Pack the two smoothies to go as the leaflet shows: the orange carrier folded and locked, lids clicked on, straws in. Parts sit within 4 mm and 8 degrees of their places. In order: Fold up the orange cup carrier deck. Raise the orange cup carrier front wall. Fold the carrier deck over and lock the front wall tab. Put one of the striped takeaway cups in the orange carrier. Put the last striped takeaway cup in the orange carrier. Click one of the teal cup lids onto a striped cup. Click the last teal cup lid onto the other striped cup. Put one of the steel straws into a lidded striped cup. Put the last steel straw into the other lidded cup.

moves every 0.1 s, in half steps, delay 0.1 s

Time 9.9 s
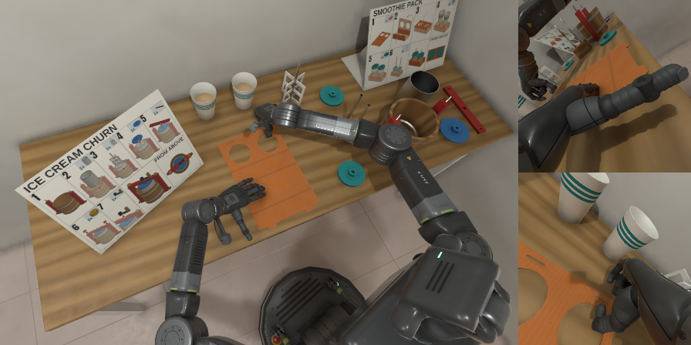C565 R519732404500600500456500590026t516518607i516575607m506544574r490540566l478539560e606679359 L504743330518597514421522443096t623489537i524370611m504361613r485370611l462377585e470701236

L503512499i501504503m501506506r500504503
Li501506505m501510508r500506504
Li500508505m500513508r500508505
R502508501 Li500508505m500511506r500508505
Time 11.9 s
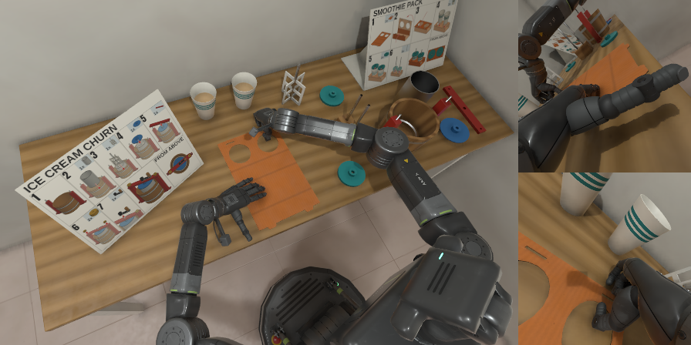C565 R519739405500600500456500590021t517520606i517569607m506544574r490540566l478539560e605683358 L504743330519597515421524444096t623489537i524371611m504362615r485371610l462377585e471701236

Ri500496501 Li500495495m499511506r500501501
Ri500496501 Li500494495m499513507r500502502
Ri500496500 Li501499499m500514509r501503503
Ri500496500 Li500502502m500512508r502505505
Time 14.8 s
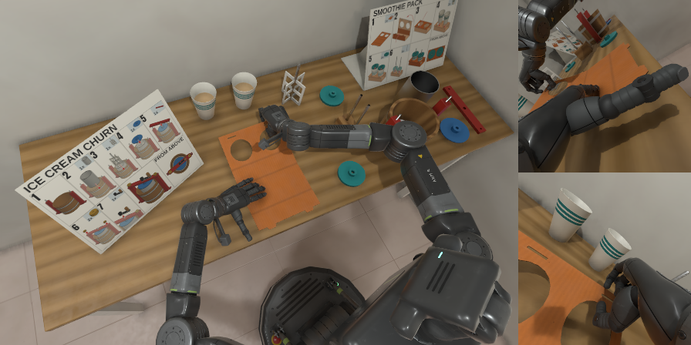C565 R521722402483593534459462583015t517524608i519562609m506545563r490543556l478541551e619679362 L504743331519597515421524444096t623489537i523371612m504362615r484372611l462377585e471701236

R511462474525500513500e516492502 Li503494495m499511507
R507464473523500512500e501448503 Li502495495m498512508
R508468471521500511500e484392498 Li500502501r502506503
R509470469520500508500e461364484 Li498504503m497512508r501504501
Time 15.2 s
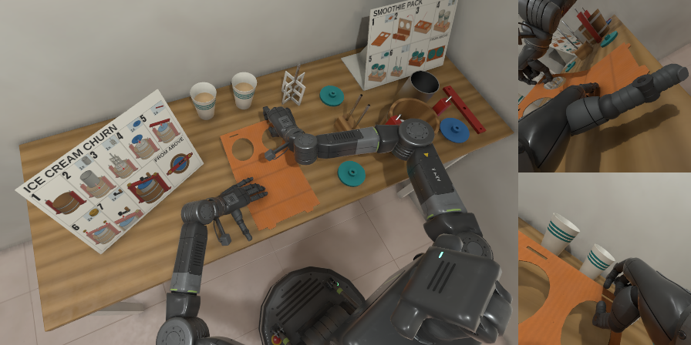C565 R523714398475583551464444574015t517524608i519562609m506545563r490543556l478541551e621668363 L504742331519597515421524444096t623489537i526367608m505363616r487373613l462377585e470701236

R510474472518500508500e450362468 Lm496512507r499500499
R511474474518500508500e442380458 Li499498499m495511506r498500499e501496507
R511480479515500506500e448410459 Li500494495m495510505r497499498
R506490490 Lm496509505r497499499
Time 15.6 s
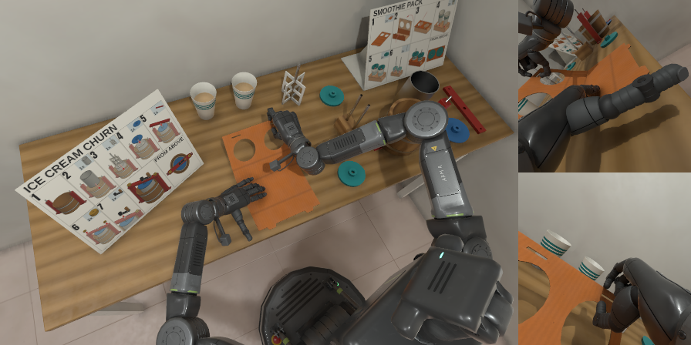C565 R525708394469572562468430564015t517524608i519562609m506545563r490543556l478541551e611644355 L504743330519597515421524444096t623489537i524371611m503363616r485373612l462377585e471701236

R503496497 Li500500499m497510505r498499500
Li500504503m498511506r501500501
Lm499512507r503503503
Rt499504498i500494499 Lm500513508r504504504
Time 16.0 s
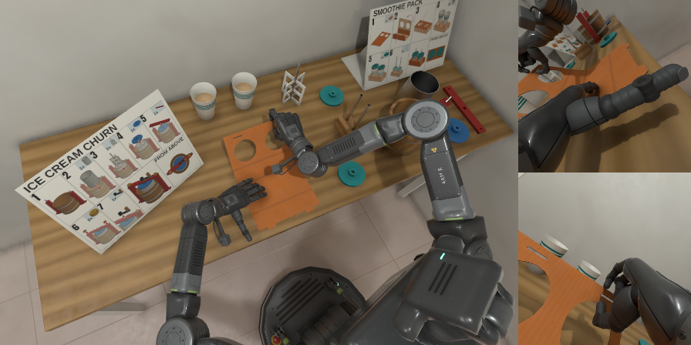C565 R525707393469571564469429563015t517524609i519562608m506545563r490543556l478541551e610642355 L504743330519597515421524444096t623489537i524370610m503362614r484371611l462377585e471701236

Rt500500504i499501508m500497509r500498503 Li500503503m500513508r505505504
Rt499489513i498521517m499504536r500492520l503494508 Li499506505m500512508
Rt500476515i499538515m498534557r498512554l503497535 Lr503505503
Rt498468509i503539505m495559549r497549563l498524555 Li499506504m498511507r502504502
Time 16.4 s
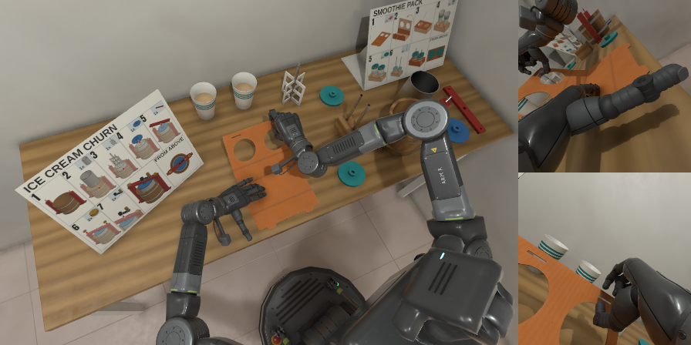C565 R525707393469571563469430564026t517518618i517574623m508543587r490536568l480537556e610642355 L504742331519597515421524444096t623489537i524373613m505364616r486373613l462377585e471701236

Rt500477502i505523498m498556525r497564543l490564543 Li499503502m497511506r500501499
Rt499488499m502532505r499548513l491561518 Li499497498m497510506r499497497
Rm502513500r501519499l495540495 Li499494496m496509505r497497496
Rt499497499i500501500r500512498l500514494 Li499494495m496508504r497497497
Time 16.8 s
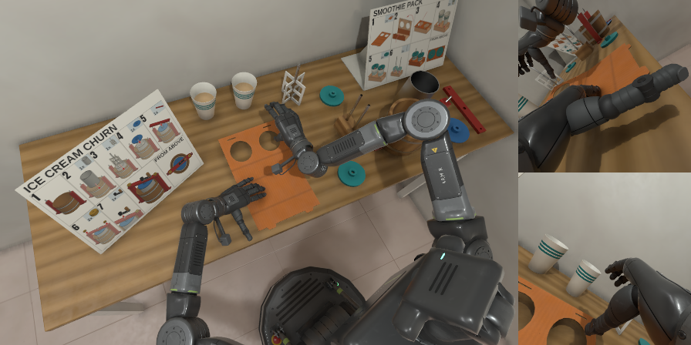C565 R525707393469571563469430564096t515490624i521605624m504603626r487597624l472595607e610642355 L504742331519597515421524444096t623489537i523372612m504364616r486372612l462377585e471701236

Rl501507496 Li500494495r499500500
Ri500499501r500506499l501503498 Li501494495m497510505r501501502
Ri500499500 Li502496497m498512507
Li501504503m499514508r501503503
